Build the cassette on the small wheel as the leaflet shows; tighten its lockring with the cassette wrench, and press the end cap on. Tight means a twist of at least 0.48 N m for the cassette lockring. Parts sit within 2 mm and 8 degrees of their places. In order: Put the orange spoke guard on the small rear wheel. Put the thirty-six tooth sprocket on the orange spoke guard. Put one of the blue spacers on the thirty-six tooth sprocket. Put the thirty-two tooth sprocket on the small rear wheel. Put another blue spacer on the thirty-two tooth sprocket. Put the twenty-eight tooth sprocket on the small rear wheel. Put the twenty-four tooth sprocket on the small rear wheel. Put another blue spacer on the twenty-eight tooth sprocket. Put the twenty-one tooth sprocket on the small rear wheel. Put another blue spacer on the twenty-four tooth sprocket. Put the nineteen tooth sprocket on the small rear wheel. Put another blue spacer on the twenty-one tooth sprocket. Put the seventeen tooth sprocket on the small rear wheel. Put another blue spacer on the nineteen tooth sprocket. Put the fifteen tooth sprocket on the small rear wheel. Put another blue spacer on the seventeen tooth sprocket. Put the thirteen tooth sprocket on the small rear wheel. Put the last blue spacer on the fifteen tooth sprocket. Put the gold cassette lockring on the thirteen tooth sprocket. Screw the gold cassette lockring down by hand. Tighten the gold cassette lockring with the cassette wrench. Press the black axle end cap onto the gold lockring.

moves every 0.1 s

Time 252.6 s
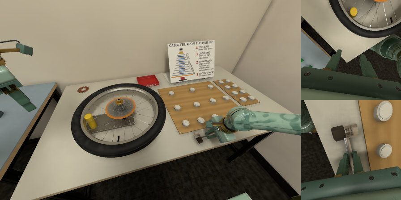C543 R577638326485597520475477594012e632548274 L403563309500600500582500443050e374522245 E486543

R500499499500500500510
hold
hold
hold
R501498499
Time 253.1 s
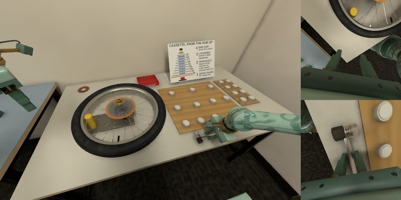C543 R577638326485597520475477594022e632548274 L403563309500600500582500443050e374522245 E486543

R503488498
R508479499500499499503
R523479509499495495500
R536485522499491492503
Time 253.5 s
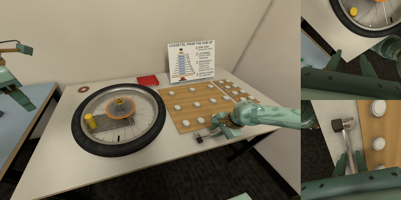C543 R583630329489598519470479593028e633545271 L403563309500600500582500443050e374522245 E486543

R547488533499489490500
R552489537500488489504
R555489538500487489500
R555489539500487488503
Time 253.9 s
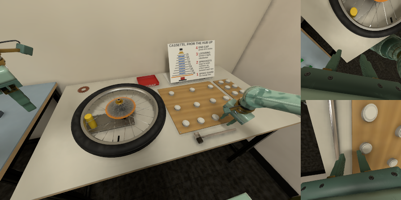C543 R602626342498598517453484587032e632545273 L403563309500600500582500443050e374522245 E486543

R555490539500488488500
R555490539500488488503
R554489538500488488500
R550490534500489489500
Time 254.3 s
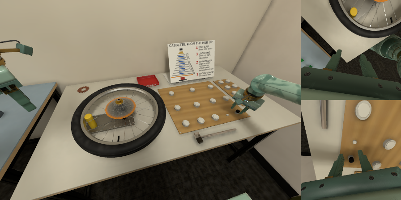C543 R627622361512598517435495576038e628550280 L403563309500600500582500443050e374522245 E486543

R539492527500491491500
R527494519500494493500
R514497510
R505499503501499498503
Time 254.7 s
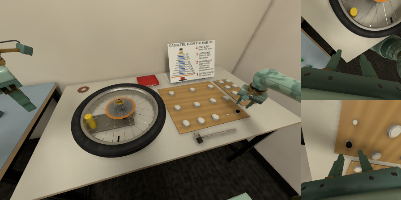C543 R636620368517597517429500570040e624553287 L403563309500600500582500443050e374522245 E486543

hold
R500499500
hold
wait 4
R501500499
